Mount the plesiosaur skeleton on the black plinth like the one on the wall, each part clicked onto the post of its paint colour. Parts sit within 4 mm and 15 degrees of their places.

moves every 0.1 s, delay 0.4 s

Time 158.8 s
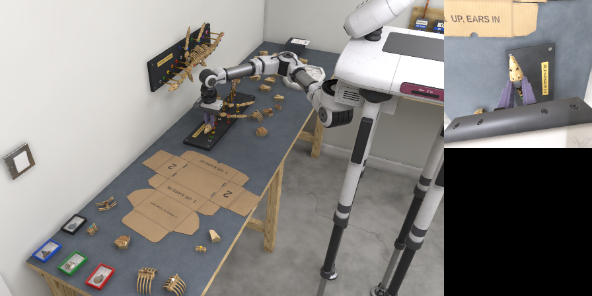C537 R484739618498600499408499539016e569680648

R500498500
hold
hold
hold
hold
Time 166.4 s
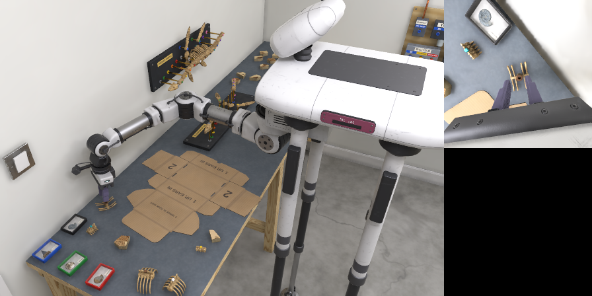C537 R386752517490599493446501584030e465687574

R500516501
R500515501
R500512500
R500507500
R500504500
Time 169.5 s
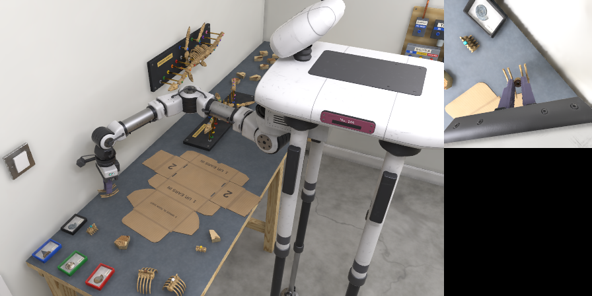C537 R392747523489599493449500586015e468683580

R546488550500510499500
R546489550500511499500
R545489551500511499500
R545489551500510499500
R544489552500510499500
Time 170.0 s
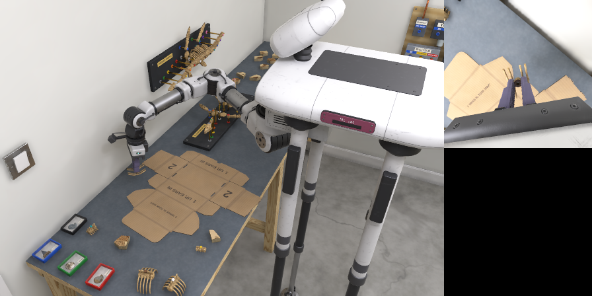C537 R416740546488599495465501594015e492677602

R544489552500510499500
R543489552500511499500
R542489553500511500500
R541489553500511500500
R541490553500510499500
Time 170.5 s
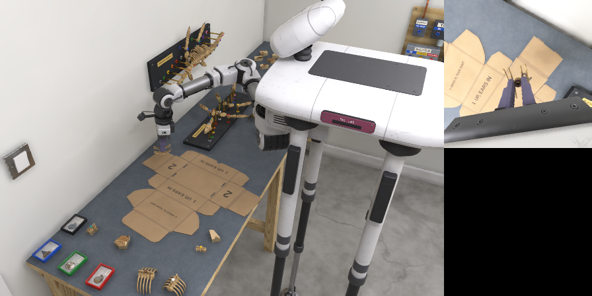C537 R439734572487599497483501598015e523673616

R540490554501510499500e552504495
R539490554501510500500e549504492
R539490555500510500500
R538490555500511499500
R537491556500511499500
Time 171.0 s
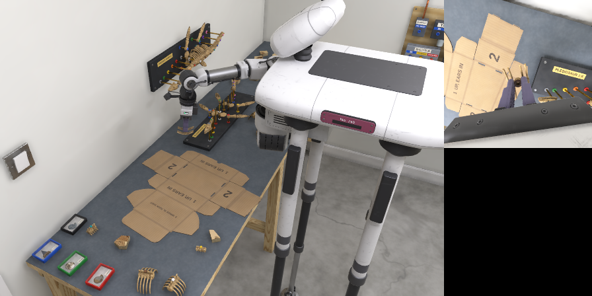C537 R461728598487599499501501600015e554671617

R536492557501510500500
R536492558501510500500
R536493558500511500500
R534495558500511499500
R531497559501510499500
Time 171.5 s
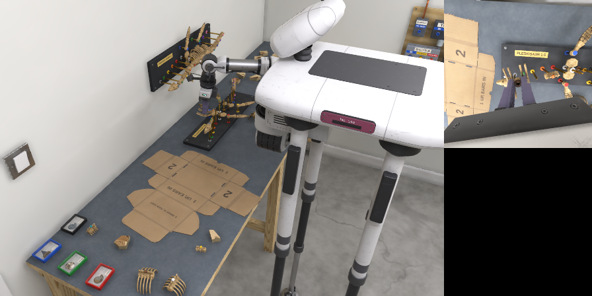C537 R482723626487599501520501598015e576673612

R527502560501510500500
R521508558501510500500
R509520546501507500500
R497529533501504500500
R490529518
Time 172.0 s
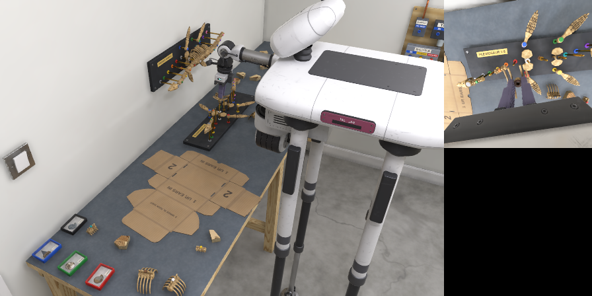C537 R498721653488599503536501593015e584673608

R490522509
R494512503
hold
hold
hold
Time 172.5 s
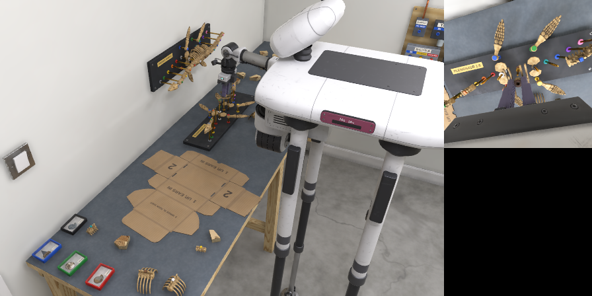C537 R502731674488599505546501589015e578679612

R499502499500501500500
R499504499500501499500
R500507499
R500509499
R500513500
R500517500
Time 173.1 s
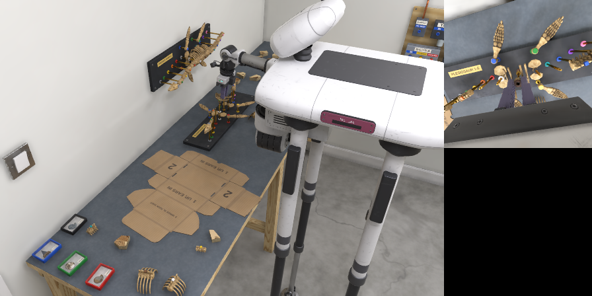C537 R501734674488599506546501589015e577681613

R500520500
R500521500
R500521500
R500519500
R500516500
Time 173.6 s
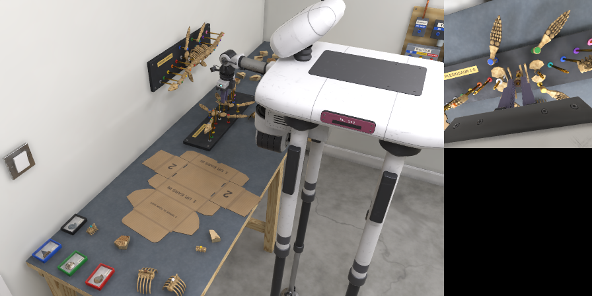C537 R501740674489599505546500589015e577683613

R500513500
R500516500
R500521500
R500522500
R500520500
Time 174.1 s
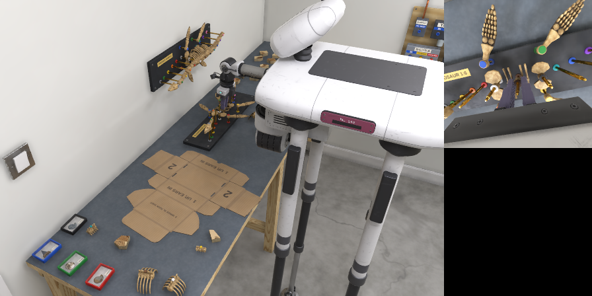C537 R501749674489599506546500589015e577688614

R500512500
R500505500
R499501500
R499499500
R499498500
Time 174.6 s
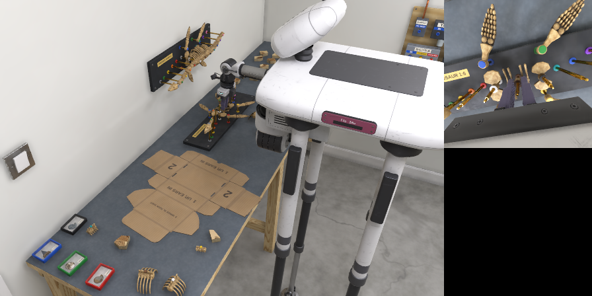C537 R501749674488599507546500589015e577689614

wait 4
R500500500
hold
hold
hold
R500500500500500500511
hold
hold
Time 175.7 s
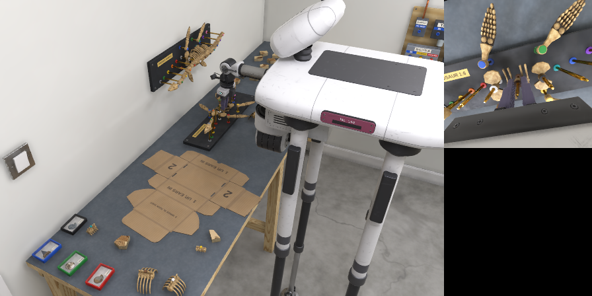C537 R501749674489599506547500589015e577688614

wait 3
R498498500
R492494501500499500500
R484490499500498500500
R475488494501497499500
R469488483501497499500
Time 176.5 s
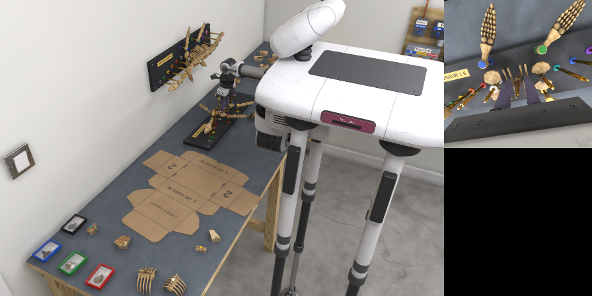C537 R501749674489599506546500589026e577688614

R467490467500497499500
R469493453500497499500
R472496443
R476498439499498499500
R480500437
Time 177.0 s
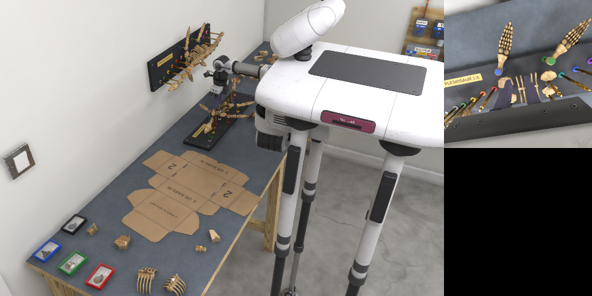C537 R494745673490599506544499590026e571685616

R483500436
R485501436499499500500
R486501436499498499500
R487501435
R488501435498499499500e483499504
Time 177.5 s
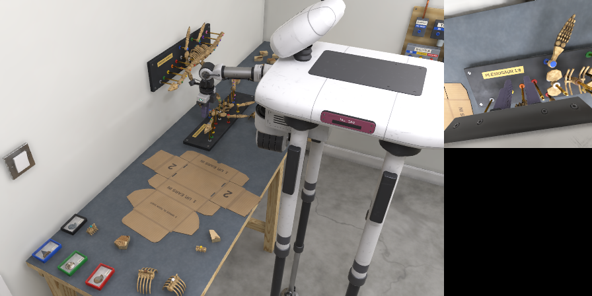C537 R478743644491599505540499592026e569681616

R489501435498499499500
R490502435499498499503
R491502435499498499500
R493502435
R494502435499498499500
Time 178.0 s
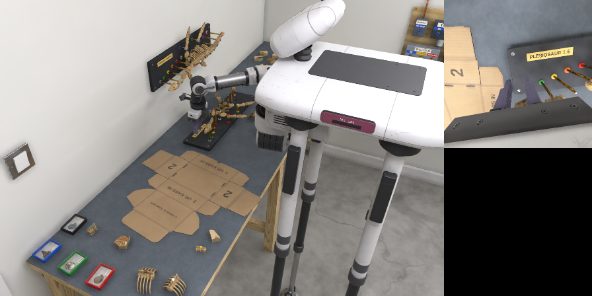C537 R470743611493600504538499592026e564678617

R495502435499498499500
R496502434499498499500
R497502434499498499500
R498503435499498499500
R500503435499498499500
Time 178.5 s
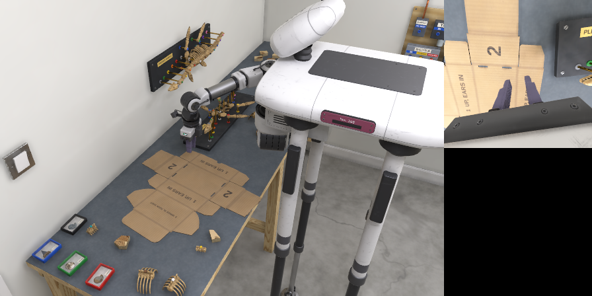C537 R465744578494600503535499594029e547676619

R502503435499498499500
R503503434499498499500
R505503434499498499500
R507504435499498499500e439504462
R509504435499498499500
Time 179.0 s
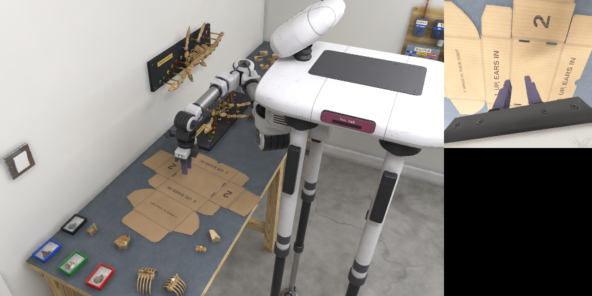C537 R463746544496600502532500595029e518673614

R511505436499498499500
R514505436499498499500
R517506437499498499500
R520507438499498499500
R522507440499498499500
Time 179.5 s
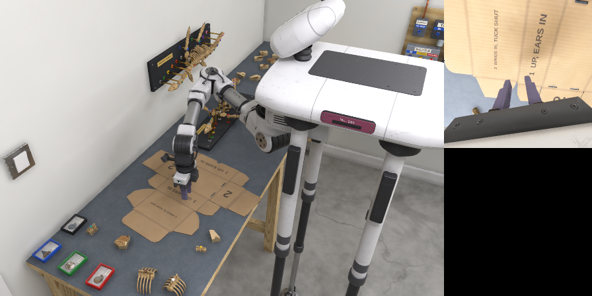C537 R465747510498600501529500596029e485674596

R522507445
R519506454500498500500
R514505469
R509503482
R504501492
